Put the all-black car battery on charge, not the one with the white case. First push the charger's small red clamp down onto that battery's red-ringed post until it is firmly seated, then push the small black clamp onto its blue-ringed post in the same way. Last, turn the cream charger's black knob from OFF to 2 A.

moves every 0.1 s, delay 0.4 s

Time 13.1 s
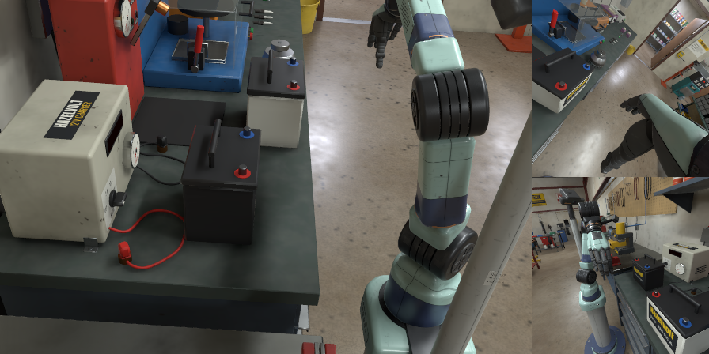C536 R573621551500600500503500600096t515488623i521606624m504606625r487607622l472604602e574589430

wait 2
Ri501500500r500489501l500498501
Ri502500500m501500500r500458494l502476507
Rm502500500r502436467l506446496
Rm502500500r503448447l507438468
Ri501500500r502477454l504461454
Rr501497475l502488462
Rr500500493l500501483
Rt500501500i500499500m500499500r500499497l501500495
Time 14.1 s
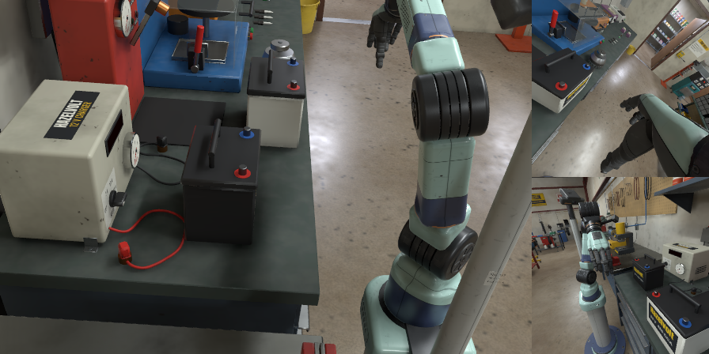C536 R573621551500600500503500600096t515488623i523605624m505606625r488564615l474579609e574589430

R499500499t500512501i500485501m500488500l500500498
R498500499i500485501
R498501498t500514501i500487500m500488500l500500499
Rt500512500i500489500m500488500
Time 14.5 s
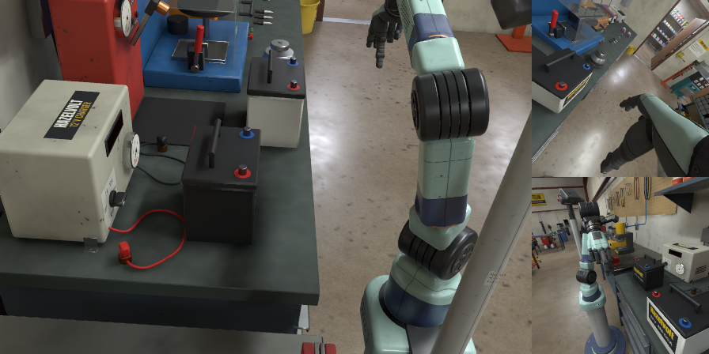C536 R573621551500600500503500600096t515488623i524605624m506606625r490540568l478539562e574589430

Rt500513500i500488500m500488500
R500500500t500513500i500488500m500488500
Rt500512500i500489500m500488500
Rt500510500i500495500m500489500
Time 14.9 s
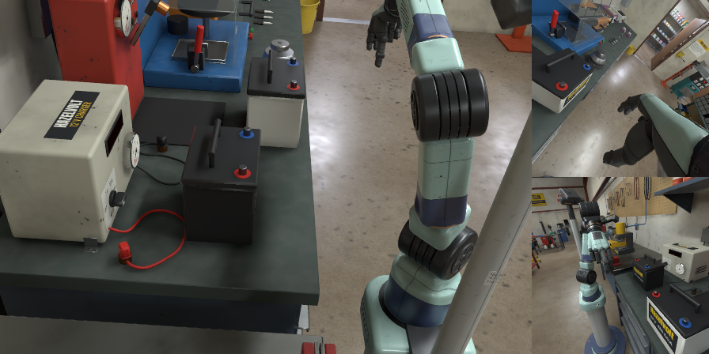C536 R573621551500600500503500600077t515500624i524590625m506594625r490540567l478539560e574589430

Rt500502500i500496500m500495500
Rt500502500i500498500m500496500
Rt500503499i500497499m500497499r500500499
R499500500t501518496i499491498m500491497r500500497l501500498
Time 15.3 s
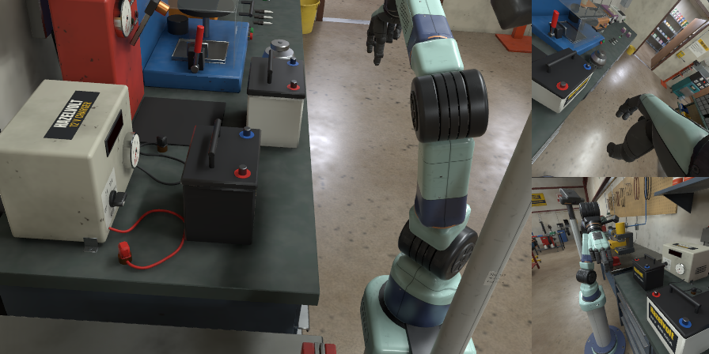C536 R572621551500600500503500600048t515515624i524576625m506580625r490540566l478539560e573589429

R497499500500499500500t500507499i500496500m500496499r500500499l501500499
R495499500500497500500t501516497i499493499m500493498r500501498l501501498
R492498500501496500500t499491502i501505501m500505502r500500502l500500501e507498499
R490498499501494500500e510498499
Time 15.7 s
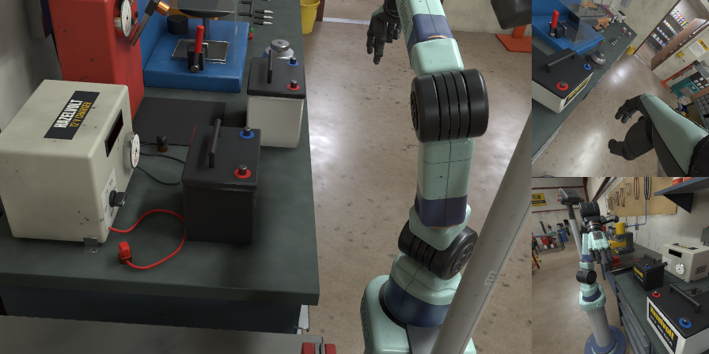C536 R572621551500600500503500600037t515520624i524572625m506572625r490540566l478539560e573589430

R487497499501494500500e512497499
R485497499501492500500e514497500
R482496499501491500500e516496501
R480496499501490500500e517496501
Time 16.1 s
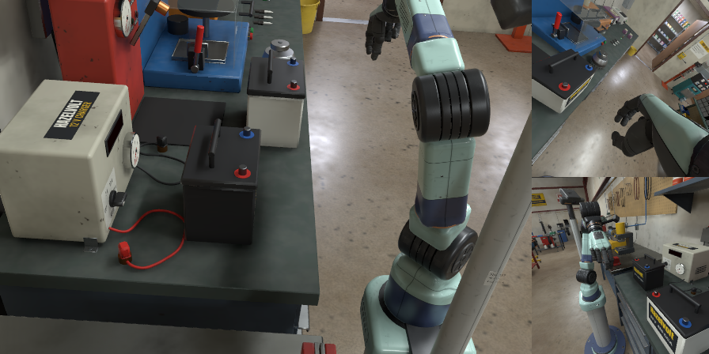C536 R571621551500600500501500600017t516533622i523566624m506566623r490540564l479540558e574589430

R477496499501489500500e518496503
R474496498501488500500e519496504
R472497498501487500500e521495505
R470497497501486500500e522495507
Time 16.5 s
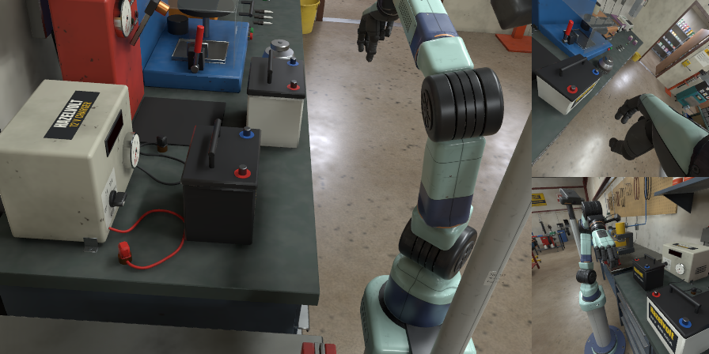C536 R567620551500600501493499600035t514522624i524571625m506572625r490540566l479539559e578588429

R467498497501485500500e522495509
R464498496501484499500e522495511
R462499495502483499500e521496513
R459500494502482499500e520496515
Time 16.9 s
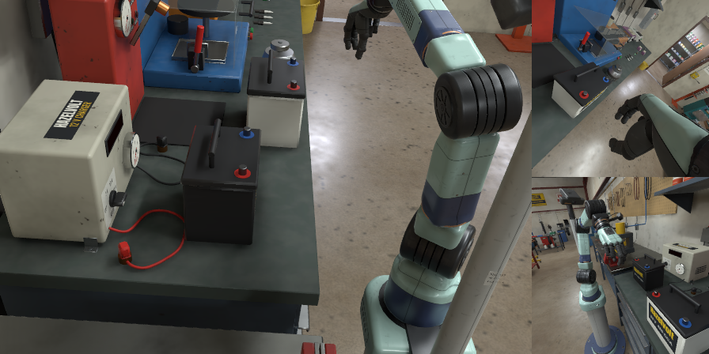C536 R559618550500600502480498598035t514522624i524571625m506572625r490540566l479539559e584587430

R456501492502481499500e518496518
R453502491501481499500e516496521
R451504489501480499500e514497523
R449506487501480499500e511497524
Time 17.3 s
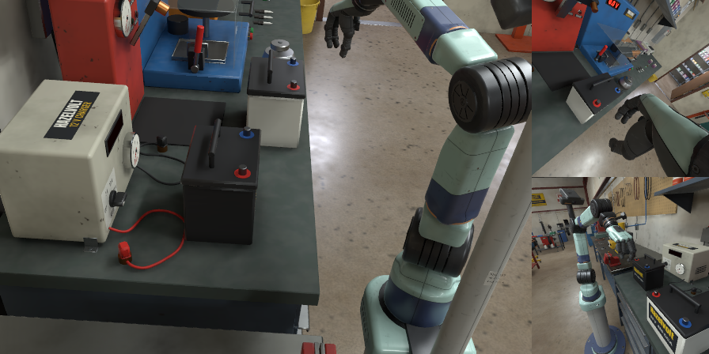C536 R548618549500600504464497593035t514522624i524571625m506572625r490540566l479539559e591585434

R446507484502480499500e508498525
R444508481502479498500
R442510478502479498500
R441512475502479497500
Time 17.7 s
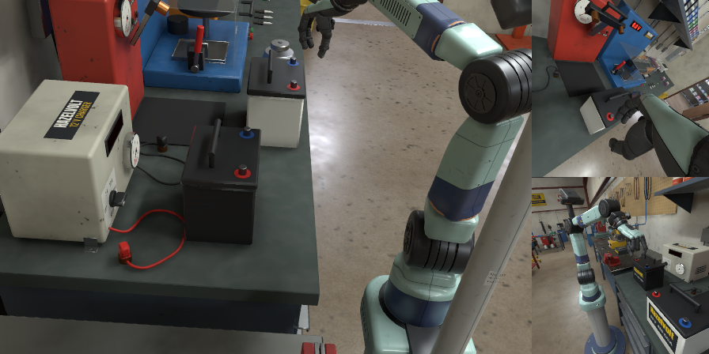C536 R534618546501600505445496583035t514522624i524571625m506572625r490540566l479539559e597584440

R439513472502479497500
R439514467502478497500e490501526
R438515463503478497500e485501523
R438516458503478497500e481502519
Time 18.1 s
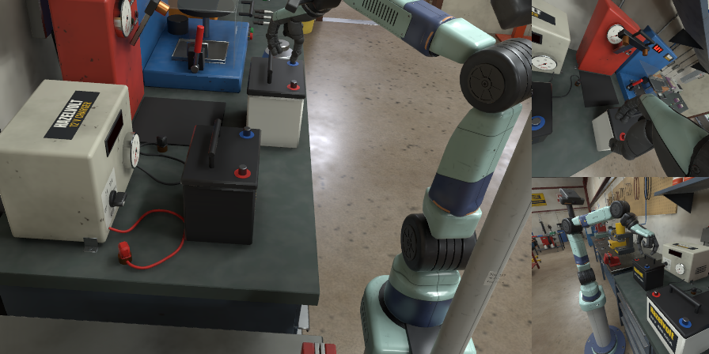C536 R516621541501600507427496568035t514522624i524571625m506572625r490540566l479539559e599583448

R437519453504478497500e478502518
R440519450504478497500e477503515
R443519447504478497500e475504512
R445520444504479497500e473504509
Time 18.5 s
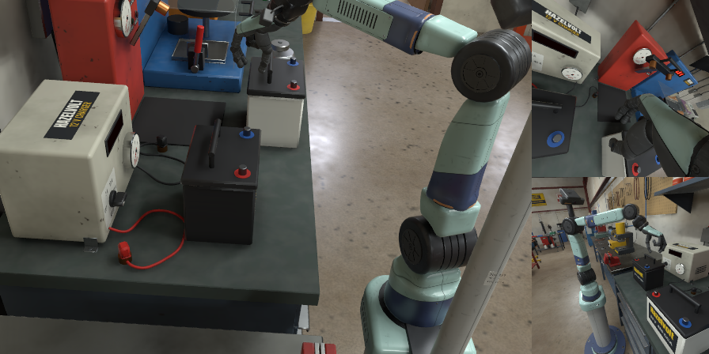C536 R497625532503599510413497550035t514522624i524571625m506572625r490540566l479539559e596583457

R448521442504480497500e472505506
R451521439505480497500e471505503
R454521437505480497500e471505500
R458521436505481497500e472506497
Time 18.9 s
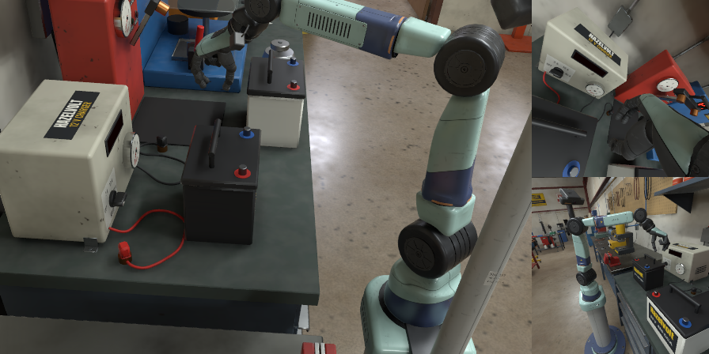C536 R478631516504599516404499527035t514522624i524571625m506572625r490540566l479539559e589584462

R462520435505481497500e473506494
R466519436505482498500e474506492
R470519436505483498500e476506490
R474518438505484499500e478506488
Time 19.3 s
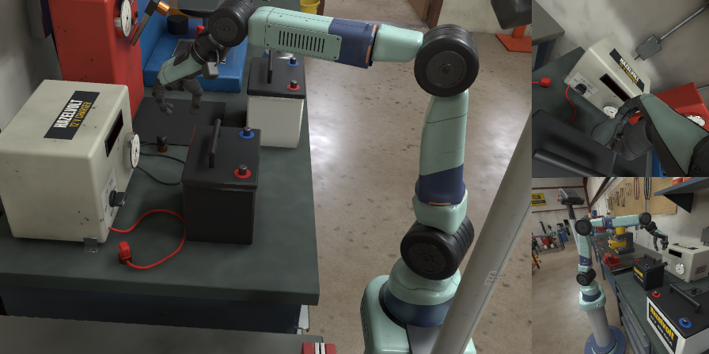C536 R462637498503598521400502505035t514522624i524571625m506572625r490540566l479539559e580586463

R478518440505485499500e479506487
R481516443505486499500e481505486
R484516446505487499500e483505486
R487514449505488499500e485505486
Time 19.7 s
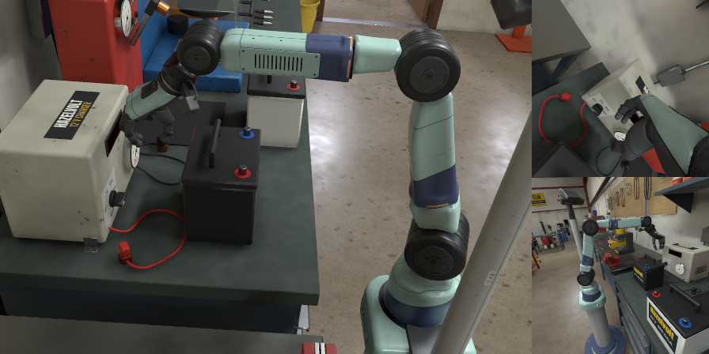C536 R450644477501596528401506485035t514522624i524571625m506572625r490540566l479539559e571588461

R490513454504489499500e487505487
R492511458503490499500e489504488
R493510464503491500500e491504489
R495508470503493500500e492503490
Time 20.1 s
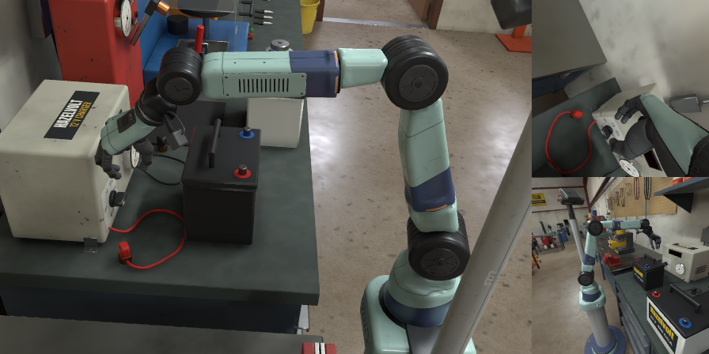C536 R443649459498594533405508470035t514522624i524571625m506572625r490540566l479539559e565589457

R496506476502494500500e494502492
R498505481501496500500
R498504487501497500500
hold
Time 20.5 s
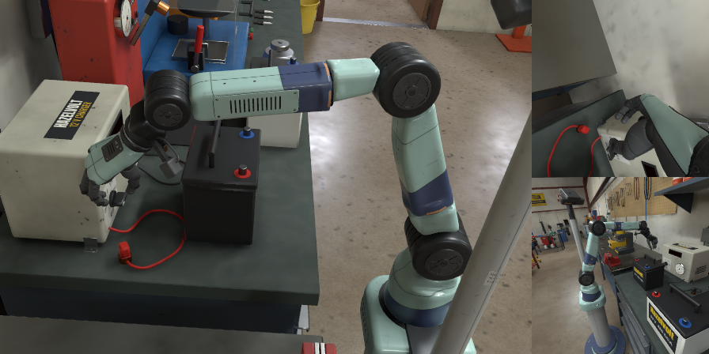C536 R440653445495593537409511459035t514522624i524571625m506572625r490540566l479539559e561591453

hold
R500500499
hold
hold
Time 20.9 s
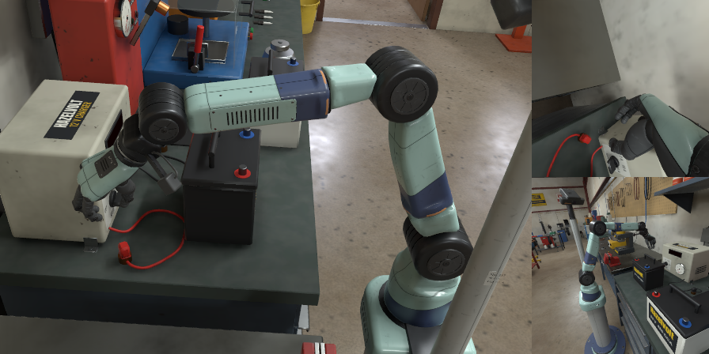C536 R439655438493592538412512455035t514522624i524571625m506572625r490540566l479539559e559592451

R500506502
R500513505
R500526510
R500536514
R500545518
R500548519
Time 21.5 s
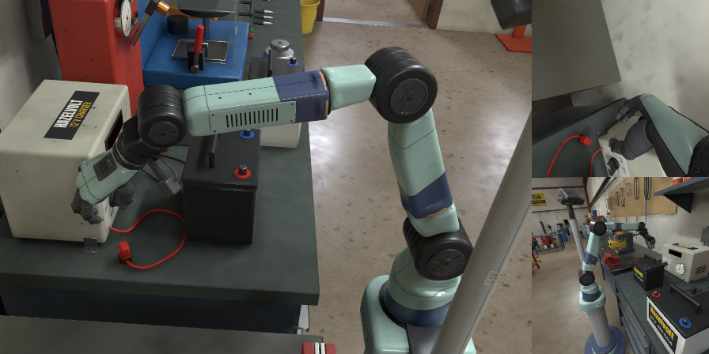C536 R439655437492592539412512454035t514522624i524571625m506572625r490540566l479539559e559592450

R500550519
R500549519
R500546518
R500540516
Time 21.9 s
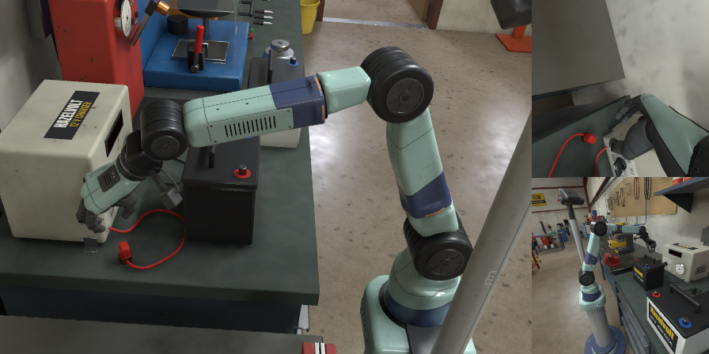C536 R439665441493592539412512454035t514522624i524571625m506572625r490540566l479539559e558592452

R499534514
R499529512500499500500
R499524509
R499519507
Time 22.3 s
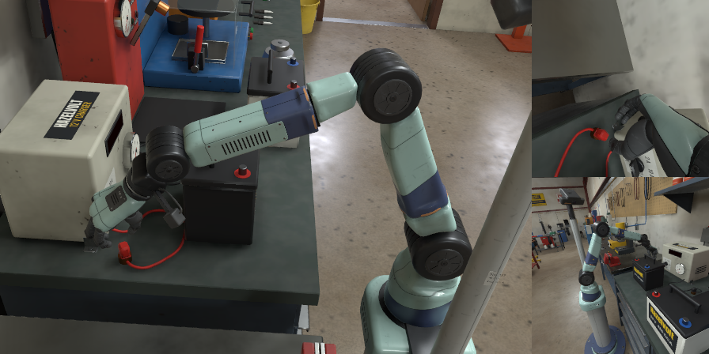C536 R439680447493592539412512454035t514522624i524571625m506572625r490540566l479539559e554594454

R499512505
hold
hold
hold
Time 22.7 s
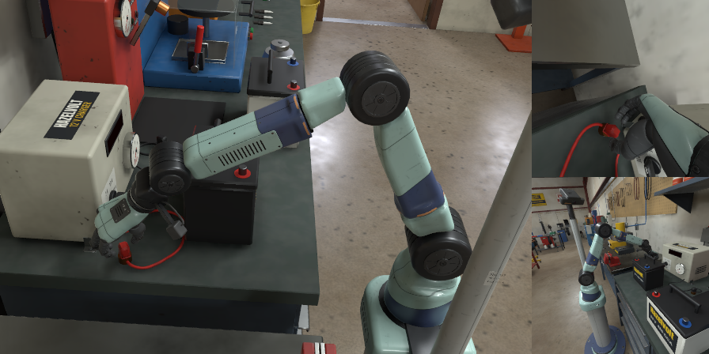C536 R439691451492592539412512454035t514522624i524571625m506572625r490540566l479539559e551596455

hold
Rt501506500i500496500m500495500
hold
Ri500496500m500495500
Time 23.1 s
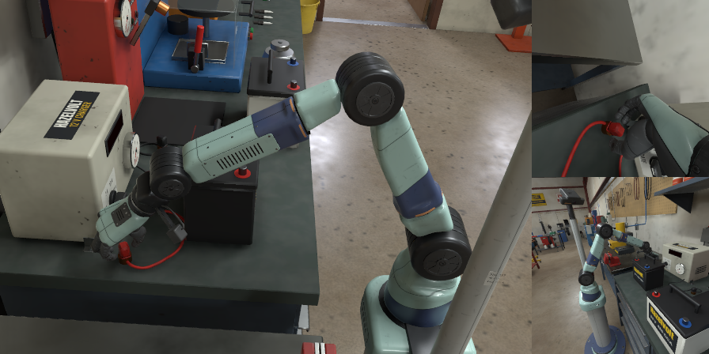C536 R438694452492592539412512453035t514522624i524571625m506572625r490540566l479539559e549597456

Rt500504500i500496500m500495500
Rt500504500i500496500m500495500
Ri500496500m500495500
Rt500504500i500496500m500495500
Rt500499500i500495500m500499500
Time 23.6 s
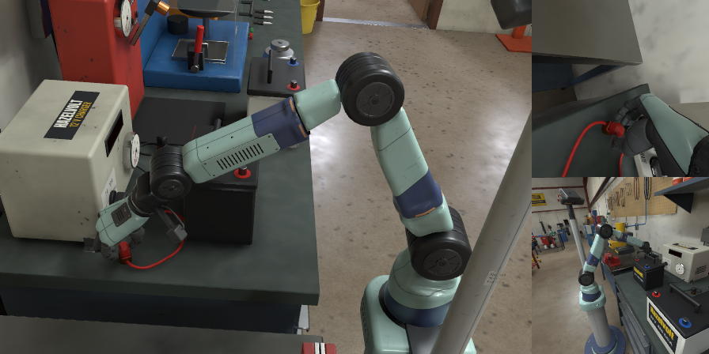C536 R438694452492592539412512453025t515527624i524567625m506567625r490540566l479539559e549597456

Rt500501500i499500500m500499500
Rt501511497i499497499m500495498r500501498l500500499
Rt502522493i498493497m500490495r500500497l501500497
Rt502526490i498489496m500488494
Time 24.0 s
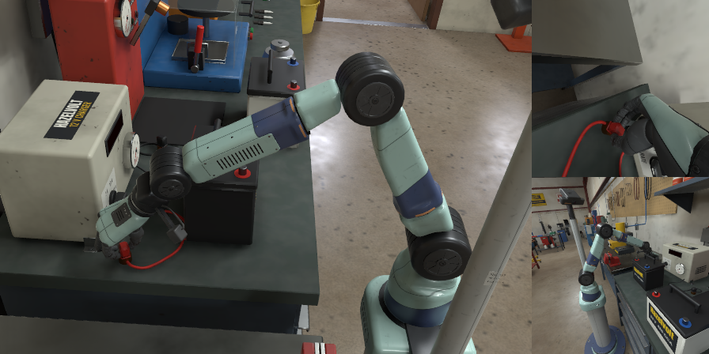C536 R438694452492592539412512453018t515530625i524563625m506562626r490540566l479539559e549597456

R501497498i499488496r500500497
R501492496i499488496m499487494r500500497l501500497
R502481492
R504467488500499500500r500500497
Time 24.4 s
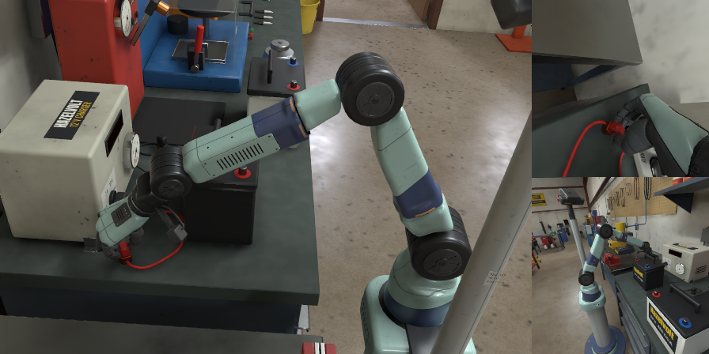C536 R438694452492592539412512453016t516531624i523563625m506561625r490540565l479539558e549597456

R510454487500495500500r500500497l500500498
R518446489500489500500e533484506
R525445495500483500500
R531448499500479500500r500501498l500501499
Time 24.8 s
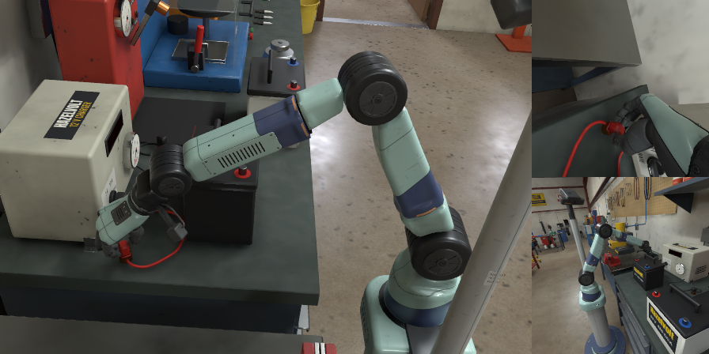C536 R439691451492592539412512453014t516532624i524562625m506561625r490540561l479539555e550596456

R533452504500476500500
R534454506500475500500
R534455507500475499500r500501499l500501499
R534455506500475499500
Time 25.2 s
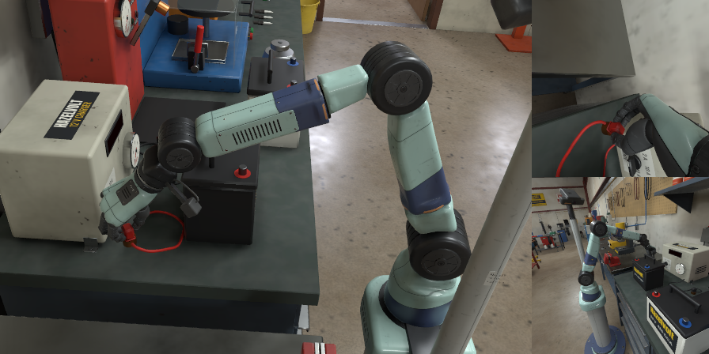C536 R444674448488592537419512443014t516532624i524562625m506561625r490539559l479539553e559592457

R535455507500475499500
R534455507499475500500r499501499l500501499
R534455508499475500500
R534455507499475499500
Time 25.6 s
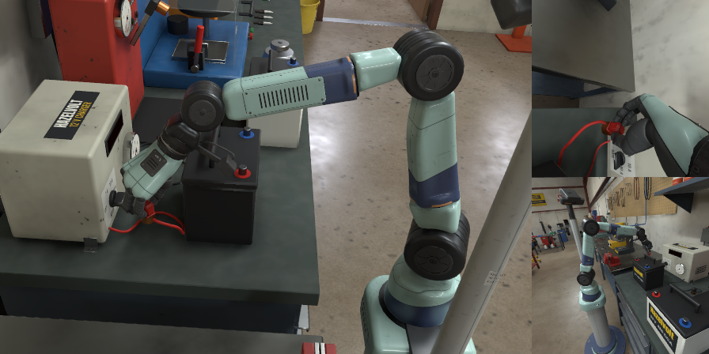C536 R455659449478592533437512424014t516532624i524562625m506561625r490541557l478541552e572587462

R534455508500475499500r500502499
R534456508500475499500
R532460509500475499500
R531466511500475499500
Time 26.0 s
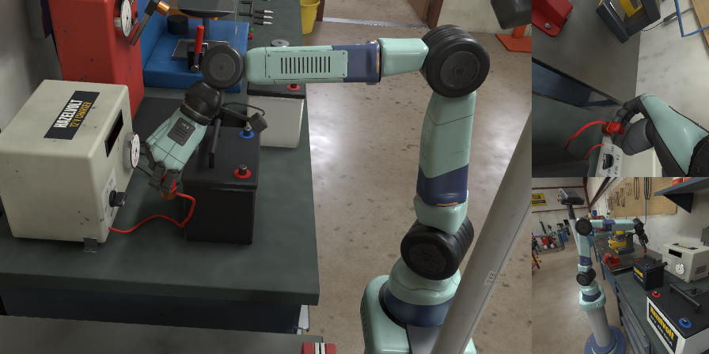C536 R465645451470592526460512409014t516532624i524562625m506561625r490542556l478542551e583585462

R529474513500475499500
R527482516500475500500
R524491518499475499500
R521500521499475499500
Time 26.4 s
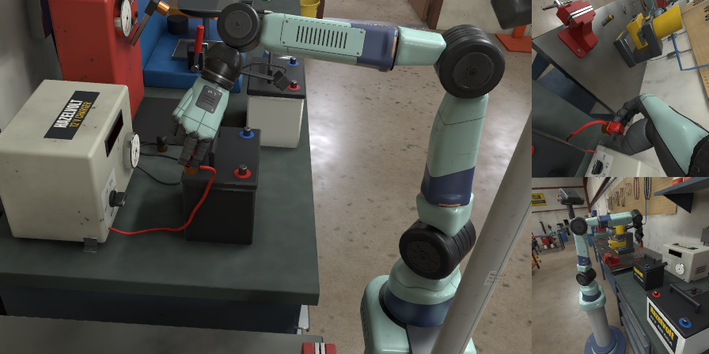C536 R476631453464592517486512402014t516532624i524562625m506561625r490543555l478542551e588584460

R518510523500475499500
R516518525500475499500
R514527527500475500500
R512534528500475499500
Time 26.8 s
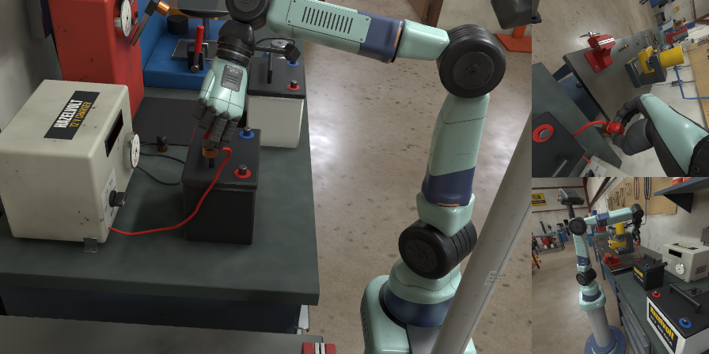C536 R484626458461592506514512402014t516532624i524562625m506561625r490543555l478542551e590584461

R509535526500478500500e486505516
R507530521500483499500
R504520514500489500500
R502511508
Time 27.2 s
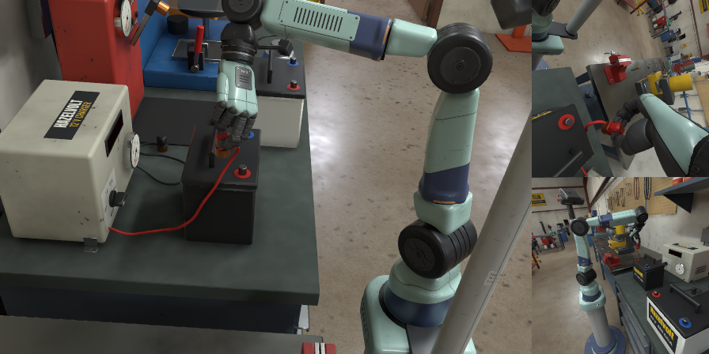C536 R489632465461592495540512409014t516532624i524562625m506561625r490543555l478542551e587585465

R501504503
hold
hold
hold
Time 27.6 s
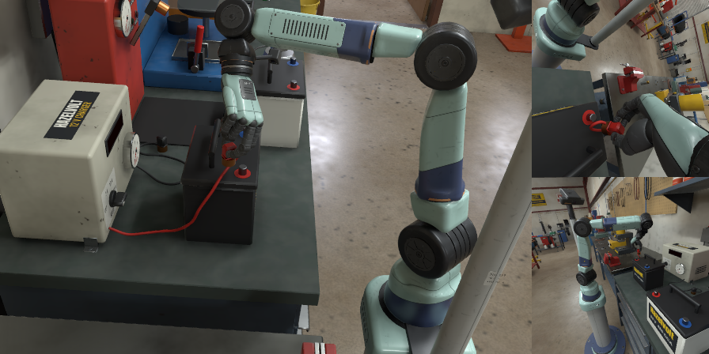C536 R491641471463592488556512418014t516532624i524562625m506561625r490543555l478542551e583586470

R501501504500500499500
R503502509499500498500
R506504516498500497500
R509505519497500497500
R513505513497500498500
R515504504
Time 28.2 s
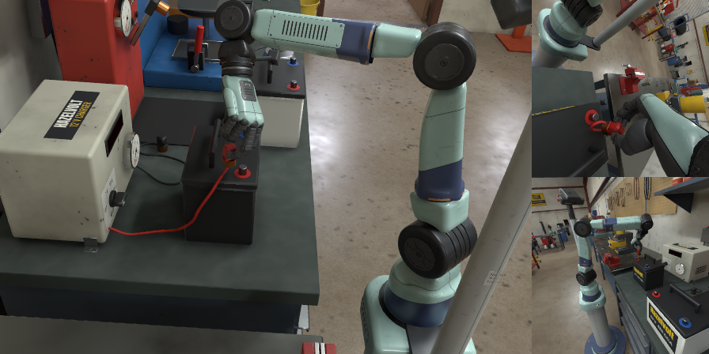C536 R492641472463592487557512419014t516532624i524562625m506561625r490543555l478542551e582586470

R514502496
R511501493
R506501495
hold
